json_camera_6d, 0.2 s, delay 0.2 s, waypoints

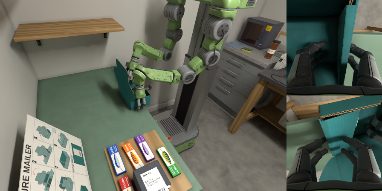R -113 -107 1137, -33 89 31, 37 42 -83, 40, tips 19 -27 147, 18 30 147, -18 27 147, -18 -26 146. L -35 61 1047, -7 75 66, 43 62 -65, 44, tips 19 30 147, 18 -30 147, -18 -31 147, -18 30 147. Base. Camera 1550, 4 -77 -64
{"right": {"position": [-0.113, -0.107, 1.137], "rotation": [0.865, 0.161, 0.474, 0.373, 0.424, -0.825], "gripper": 0.040, "thumb": [0.019, -0.027, 0.147], "index": [0.018, 0.030, 0.147], "middle": [-0.018, 0.027, 0.147], "ring": [-0.018, -0.026, 0.146]}, "left": {"position": [-0.035, 0.061, 1.047], "rotation": [0.898, -0.241, 0.369, 0.435, 0.620, -0.653], "gripper": 0.044, "thumb": [0.019, 0.030, 0.147], "index": [0.018, -0.030, 0.147], "middle": [-0.018, -0.031, 0.147], "ring": [-0.018, 0.030, 0.147]}, "base": [0.000, 0.000, 0.000]}

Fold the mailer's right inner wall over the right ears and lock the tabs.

{"right": {"position": [-0.114, -0.089, 1.146], "rotation": [0.830, 0.003, 0.558, 0.438, 0.617, -0.654], "gripper": 0.027, "thumb": [0.019, -0.020, 0.145], "index": [0.018, 0.021, 0.145], "middle": [-0.018, 0.018, 0.144], "ring": [-0.018, -0.019, 0.145]}, "left": {"position": [-0.030, 0.075, 1.059], "rotation": [0.896, -0.252, 0.366, 0.442, 0.583, -0.681], "gripper": 0.056, "thumb": [0.018, 0.030, 0.147], "index": [0.018, -0.040, 0.151], "middle": [-0.018, -0.030, 0.148], "ring": [-0.018, 0.030, 0.146]}, "base": [0.000, 0.000, 0.001]}
